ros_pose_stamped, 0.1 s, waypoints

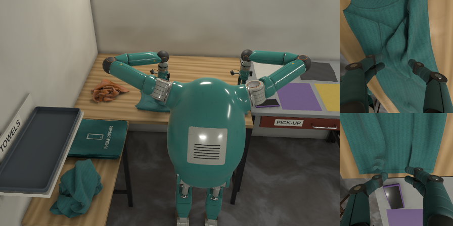R 393 -221 892, -1 1 -100, 100 4 -1, 36, tips 0 -27 146, 12 26 147, -12 26 146. L 350 257 888, 0 0 -100, 93 -36 0, 51, tips 0 35 146, 12 -34 147, -12 -34 147. Base. Camera -1319 87 2074, 77 6 -63, 8 -100 0
right_pose: {position: {x: 0.3929, y: -0.2207, z: 0.8924}, orientation: {x: -0.693, y: -0.721, z: 0.002, w: 0.006}}
right_gripper: {position: 0.0362}
right_thumb: {thumb_x: 0.0000, thumb_y: -0.0272, thumb_z: 0.1455}
right_index: {index_x: 0.0115, index_y: 0.0262, index_z: 0.1466}
right_middle: {middle_x: -0.0115, middle_y: 0.0259, middle_z: 0.1465}
left_pose: {position: {x: 0.3497, y: 0.2566, z: 0.8883}, orientation: {x: 0.825, y: 0.566, z: 0.000, w: 0.001}}
left_gripper: {position: 0.0514}
left_thumb: {thumb_x: 0.0000, thumb_y: 0.0349, thumb_z: 0.1458}
left_index: {index_x: 0.0115, index_y: -0.0337, index_z: 0.1468}
left_middle: {middle_x: -0.0115, middle_y: -0.0336, middle_z: 0.1466}
base: {forward: 0.0000, left: 0.0000, turn_left: 0.000}

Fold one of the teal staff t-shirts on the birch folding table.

right_pose: {position: {x: 0.3928, y: -0.2206, z: 0.8924}, orientation: {x: -0.694, y: -0.720, z: -0.002, w: 0.001}}
right_gripper: {position: 0.0365}
right_thumb: {thumb_x: 0.0000, thumb_y: -0.0280, thumb_z: 0.1459}
right_index: {index_x: 0.0115, index_y: 0.0261, index_z: 0.1468}
right_middle: {middle_x: -0.0115, middle_y: 0.0264, middle_z: 0.1465}
left_pose: {position: {x: 0.3505, y: 0.2613, z: 0.8853}, orientation: {x: 0.798, y: 0.603, z: 0.005, w: 0.001}}
left_thumb: {thumb_x: 0.0000, thumb_y: 0.0351, thumb_z: 0.1458}
left_index: {index_x: 0.0115, index_y: -0.0338, index_z: 0.1467}
left_middle: {middle_x: -0.0115, middle_y: -0.0337, middle_z: 0.1465}
base: {forward: 0.0002, left: 0.0000, turn_left: 0.000}
